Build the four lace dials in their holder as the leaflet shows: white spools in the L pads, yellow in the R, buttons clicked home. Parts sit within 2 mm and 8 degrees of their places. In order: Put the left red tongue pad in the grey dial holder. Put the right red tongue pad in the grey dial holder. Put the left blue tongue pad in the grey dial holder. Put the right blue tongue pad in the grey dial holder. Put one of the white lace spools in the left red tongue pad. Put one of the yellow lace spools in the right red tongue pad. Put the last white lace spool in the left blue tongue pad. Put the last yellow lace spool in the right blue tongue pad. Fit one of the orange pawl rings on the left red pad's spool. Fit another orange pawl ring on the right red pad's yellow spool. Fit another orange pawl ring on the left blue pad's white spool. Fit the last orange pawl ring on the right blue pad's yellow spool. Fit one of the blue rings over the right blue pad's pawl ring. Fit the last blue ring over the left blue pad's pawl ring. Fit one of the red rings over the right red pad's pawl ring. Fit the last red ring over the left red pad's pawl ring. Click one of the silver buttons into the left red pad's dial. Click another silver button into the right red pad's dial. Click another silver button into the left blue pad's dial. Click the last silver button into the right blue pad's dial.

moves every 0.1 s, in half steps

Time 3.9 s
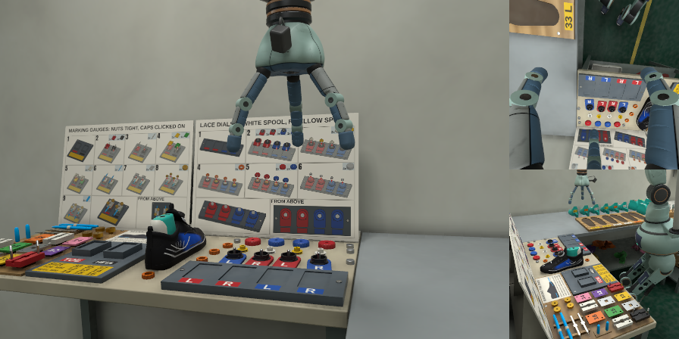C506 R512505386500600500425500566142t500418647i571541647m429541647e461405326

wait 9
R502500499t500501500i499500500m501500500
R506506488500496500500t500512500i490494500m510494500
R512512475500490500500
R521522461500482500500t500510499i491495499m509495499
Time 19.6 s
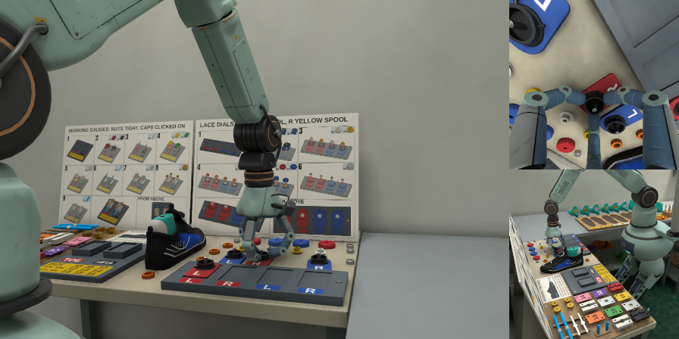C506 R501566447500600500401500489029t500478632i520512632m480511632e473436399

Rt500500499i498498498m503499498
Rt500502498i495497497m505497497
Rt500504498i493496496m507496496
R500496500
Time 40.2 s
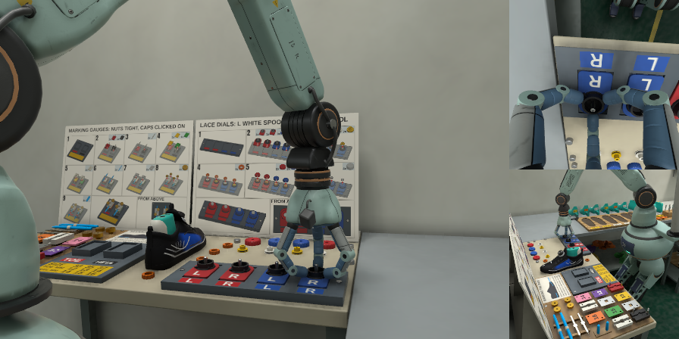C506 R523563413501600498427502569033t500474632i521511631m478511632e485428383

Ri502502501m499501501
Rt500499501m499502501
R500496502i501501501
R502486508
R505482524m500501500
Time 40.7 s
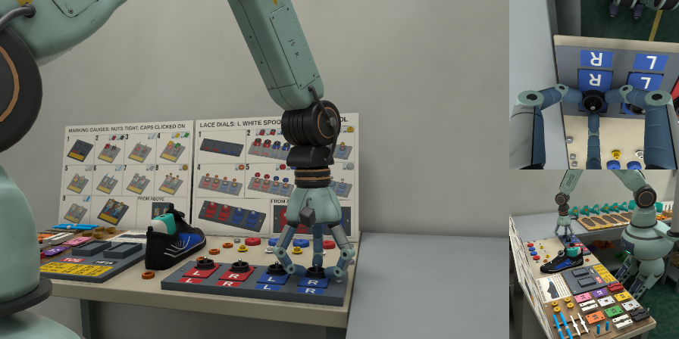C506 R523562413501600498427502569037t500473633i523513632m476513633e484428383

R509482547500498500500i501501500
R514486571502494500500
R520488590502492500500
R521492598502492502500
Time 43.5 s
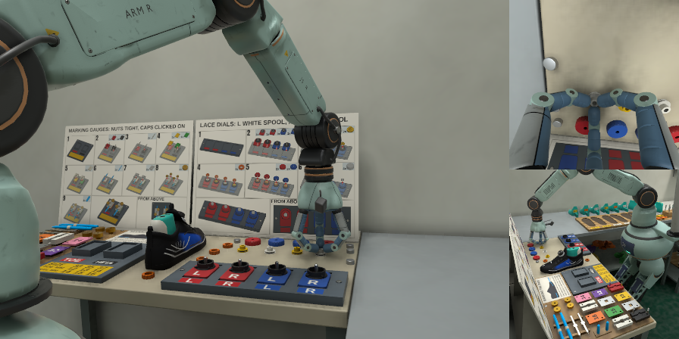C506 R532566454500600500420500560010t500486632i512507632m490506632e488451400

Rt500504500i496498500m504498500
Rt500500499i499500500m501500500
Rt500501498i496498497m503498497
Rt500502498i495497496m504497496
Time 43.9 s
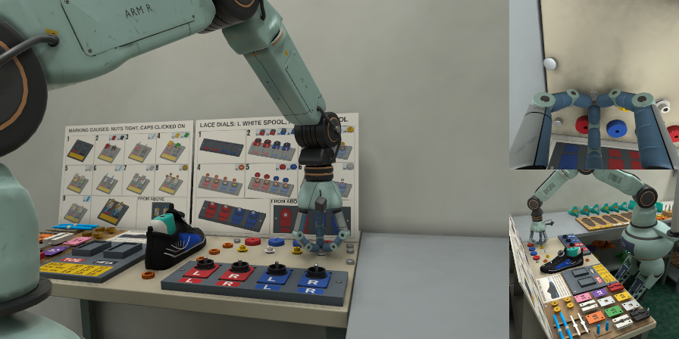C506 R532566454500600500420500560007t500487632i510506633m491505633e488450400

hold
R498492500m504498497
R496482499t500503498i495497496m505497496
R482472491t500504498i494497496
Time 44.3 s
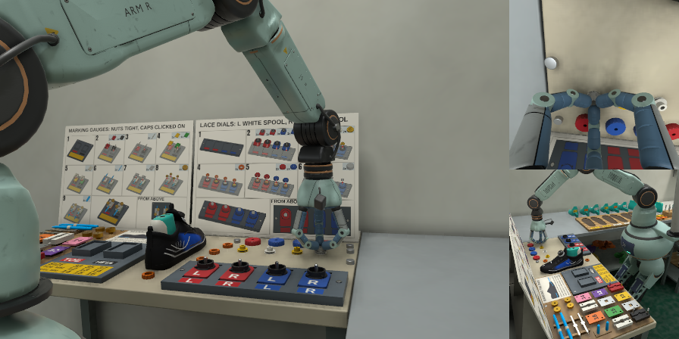C506 R532564454500600500420500560007t500487632i510506632m491505632e487449399

R464466483t500505497i494496495m506497495
R440466473
R420474465
R408480459i493496495
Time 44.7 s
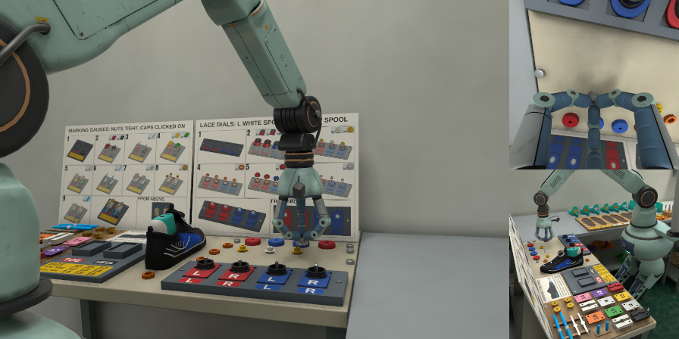C506 R519557448501600500420500560007t500487632i510506632m491505632e480437396

R408482459
R410486459
R410488459
R408488459
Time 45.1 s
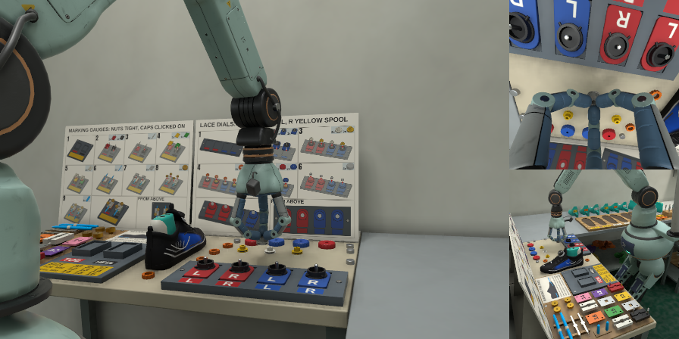C506 R499554439501600500420501560007t500487632i510506632m491505632e469425390

R408490459
R417494463
R426496468
R442500475500500502500
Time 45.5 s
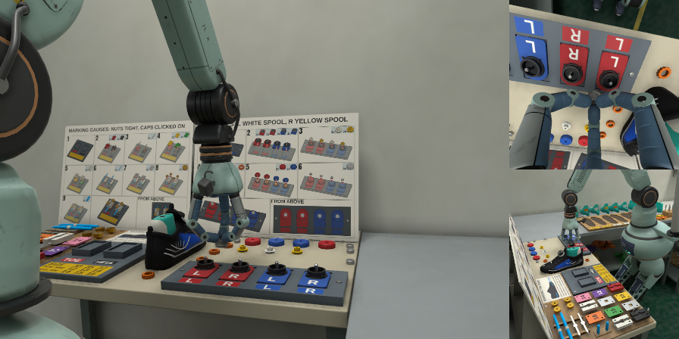C506 R481552430501600500420501560007t500487632i510506632m491505632e460417385

R460506482
R478512490
R493514497
R500510500
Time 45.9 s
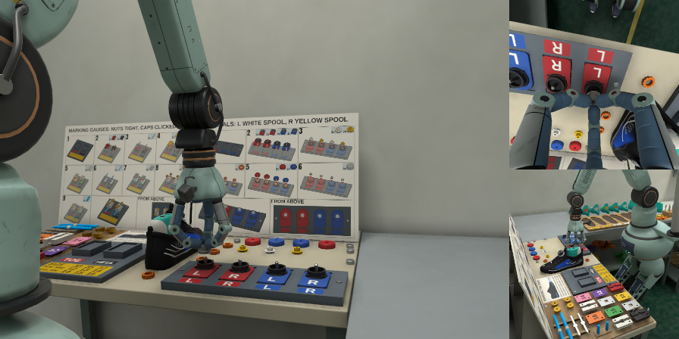C506 R475554428500600500420500560007t500487632i510506632m491505632e458417385

hold
hold
hold
R500502500
R500504502
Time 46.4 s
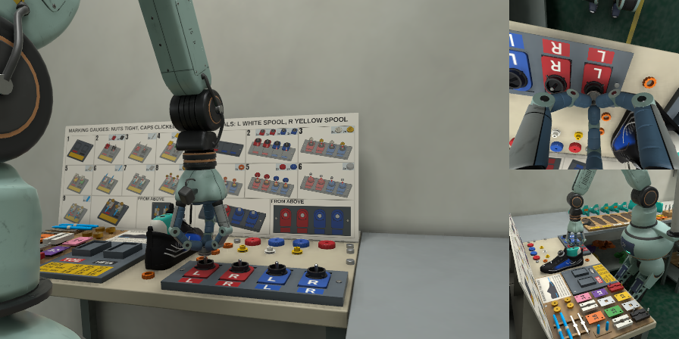C506 R475555428500600500420500560007t500487632i510506632m491505632e458417386

R502506502
R500510500m506496496
R500512500
R500512500
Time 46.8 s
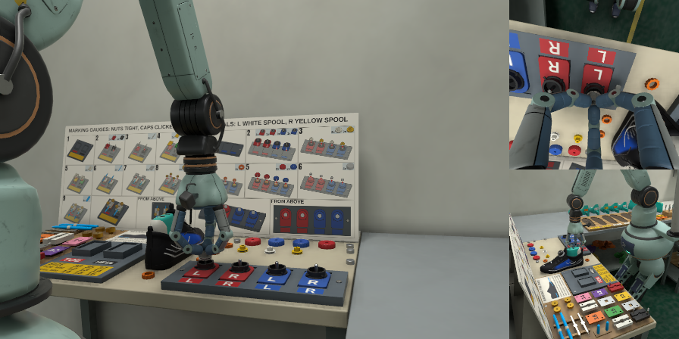C506 R475557428500600500420500560007t500487632i510506632m491505632e459418387

R500510500
R500510500
R500512500
R500510500
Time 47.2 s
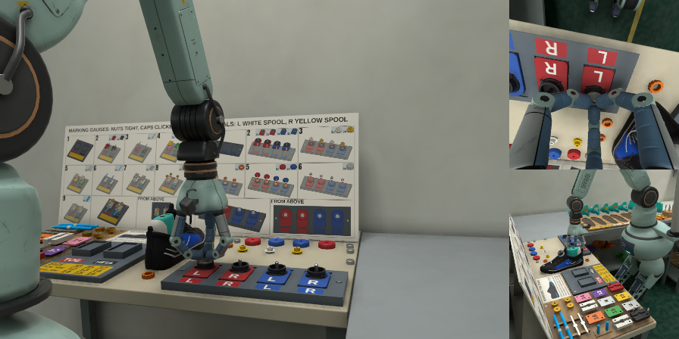C506 R475559428500600500420500560007t500487632i510506632m491505632e459420389

R500508500
hold
R500502500
hold
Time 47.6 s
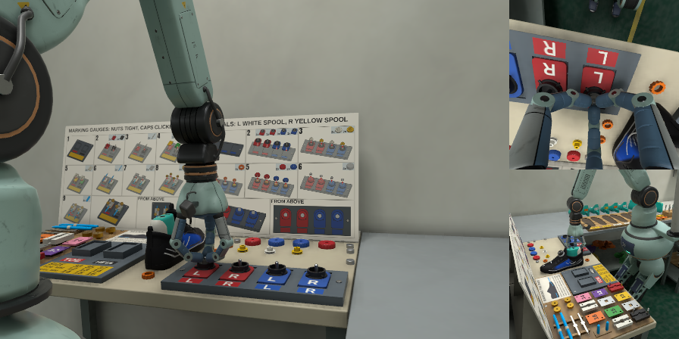C506 R475560428500600500420500560007t500487632i510506632m491505632e460421390

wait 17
Rt500504497i495497496m504497497
Rt500501499i498499499m501499499
Rt500499500i501501500m499501500
Rt500497500i503502500m497502500
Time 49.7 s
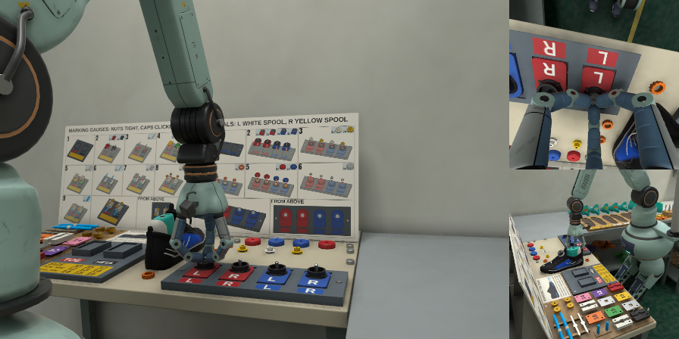C506 R475560428500600500420500560007t500487632i510506632m491505632e460421390

Rt500496500i504502500m496502500
Rm496502500
Rt500499500i502501500
hold
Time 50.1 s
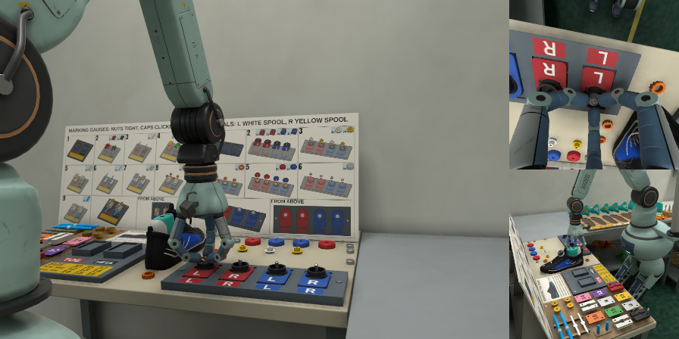C506 R475560428500600500420500560016t500483632i514508632m487508632e460421390

R500498502
R503492505
R506486511
R512486530
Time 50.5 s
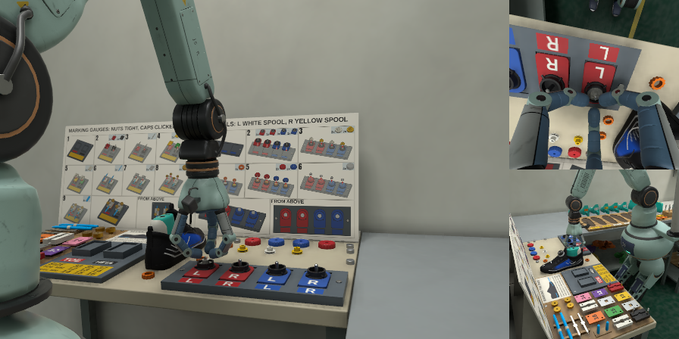C506 R476558430500600500420500560016t500484632i514508632m486508632e460420389

R520490551
R531496571
R537502584
R540506590
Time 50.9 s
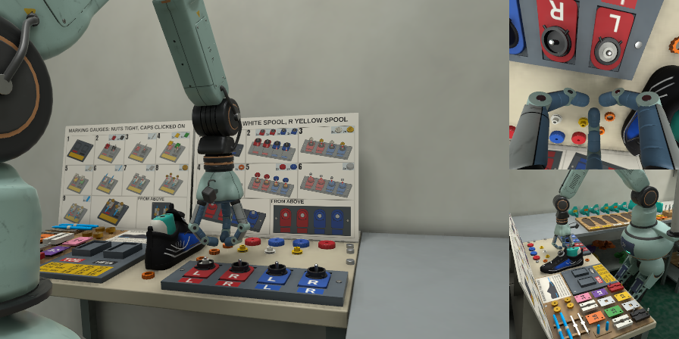C506 R483558446500600500420500560016t500484632i514508632m486508632e462426394

R538506588
R534506579
R527508564
R519508545
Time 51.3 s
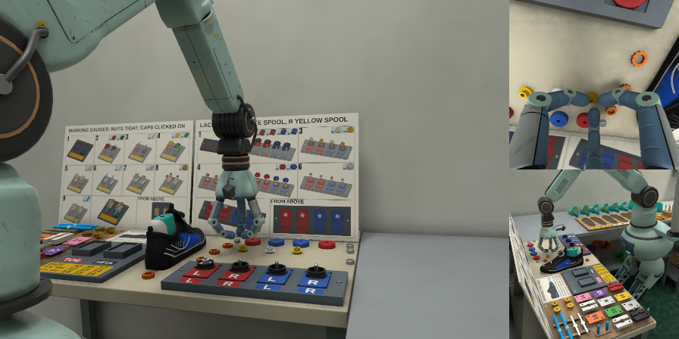C506 R490559462500600500420500560016t500484632i514508632m486508632e466436403

R512508528
R507506513
hold
R500500500
hold
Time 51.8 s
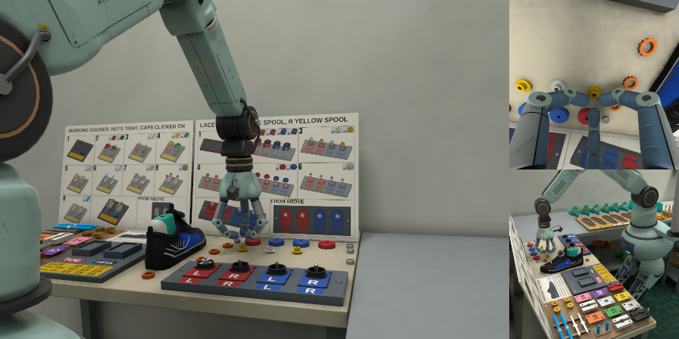C506 R491560465500600500420500560016t500484632i514508632m486508632e467439404

hold
R500508500
R500516500
R500520500
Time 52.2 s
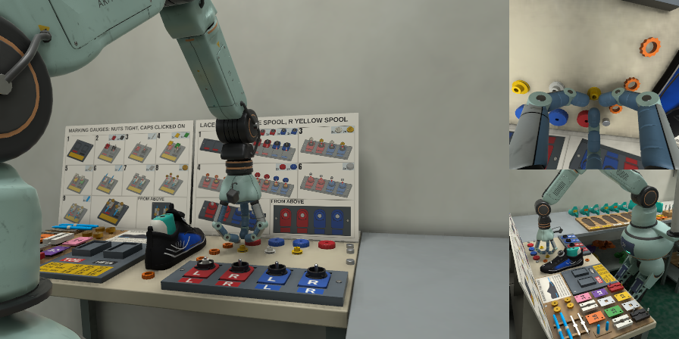C506 R491563465500600500420500560016t500484632i514508632m486508632e467440405

R500520500
R500516500
R500512500
hold
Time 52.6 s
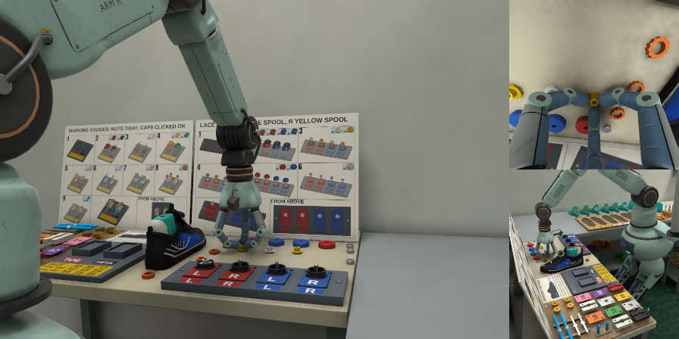C506 R491566465500600500420500560016t500484632i514508632m486508632e467442406

hold
hold
Rt500505500i496498500m504498500
hold
Rt500505500i496498500
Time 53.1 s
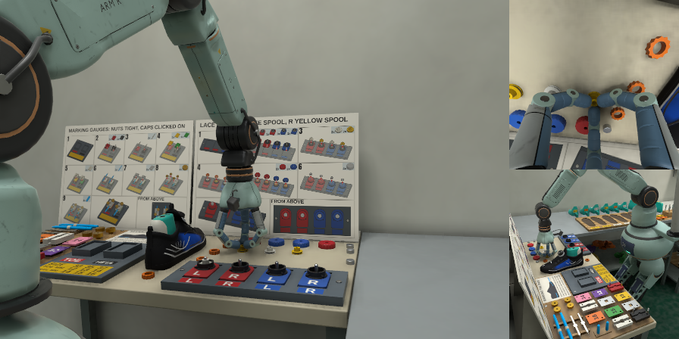C506 R491566465500600500420500560009t500488632i511506632m489506632e467442406

Rt500504500i496498500m504498500
Rt500499500i499500500m501500500
Rt500501499i497498498m503498498
Rt500502498i495497496m504497496
Ri496498497m504498497
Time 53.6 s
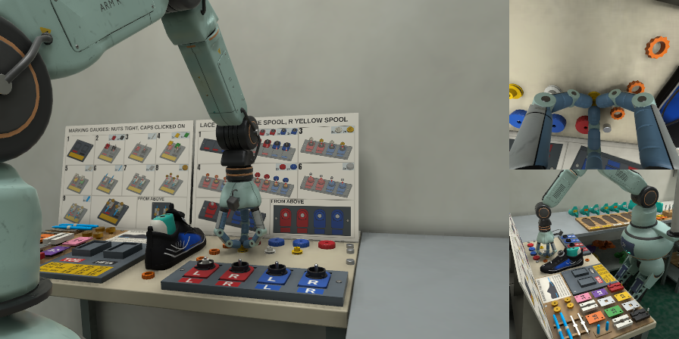C506 R491566465500600500420500560007t500488632i510506632m490506632e467442406

R500496498
R500488498t500503498i496497497m505497497
R501478485t500504497i495497496m505497496
R501470465i494497496m506497496
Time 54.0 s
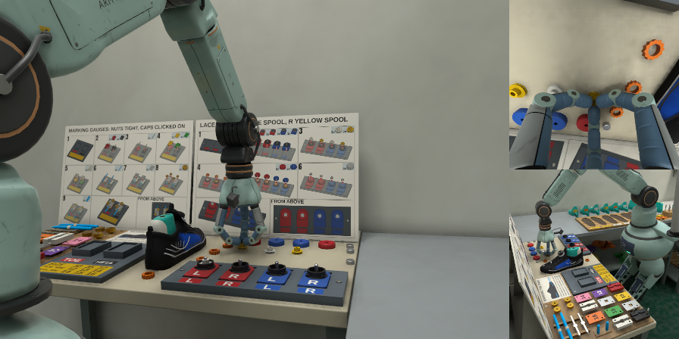C506 R491564464500600500420500560007t500488632i510506632m490506632e467440405

R501466443
R500468418
R499472404
R500474398
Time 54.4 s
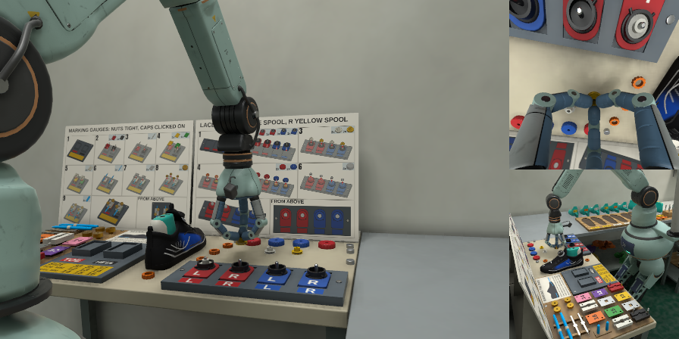C506 R491556447500600501420500560007t500488632i510506632m490506632e466427395

R501478402
R500482410
R500490427m507496495
R499498445
